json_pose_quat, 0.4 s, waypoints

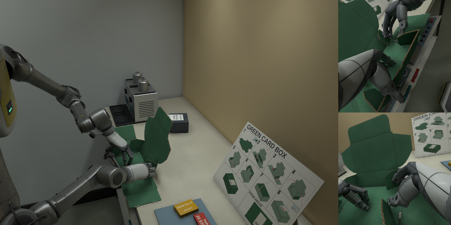R 584 -94 864, 17 74 -64, 98 -15 9, 51, tips 13 17 134, 25 83 135, 7 84 135, -11 85 132. L 496 30 849, -17 11 -98, -84 50 21, 99, tips 9 7 134, 25 -107 136, 7 -108 134, -12 -110 132. Base. Camera 376 -1119 1651, 29 85 -43, 95 -32 -1
{"right": {"position": [0.584, -0.094, 0.864], "rotation": [0.242, -0.676, -0.605, -0.345], "gripper": 0.051, "thumb": [0.013, 0.017, 0.134], "index": [0.025, 0.083, 0.135], "middle": [0.007, 0.084, 0.135], "ring": [-0.011, 0.085, 0.132]}, "left": {"position": [0.496, 0.030, 0.849], "rotation": [0.048, 0.491, -0.865, -0.094], "gripper": 0.099, "thumb": [0.009, 0.007, 0.134], "index": [0.025, -0.107, 0.136], "middle": [0.007, -0.108, 0.134], "ring": [-0.012, -0.110, 0.132]}, "base": [0.000, 0.000, 0.000]}

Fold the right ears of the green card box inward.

{"right": {"position": [0.598, -0.062, 0.861], "rotation": [0.191, -0.718, -0.552, -0.378], "thumb": [0.013, 0.016, 0.134], "index": [0.025, 0.084, 0.135]}, "left": {"position": [0.495, 0.033, 0.838], "rotation": [0.062, 0.488, -0.863, -0.114], "gripper": 0.104, "thumb": [0.009, 0.008, 0.134], "index": [0.025, -0.114, 0.133], "middle": [0.007, -0.130, 0.132]}}
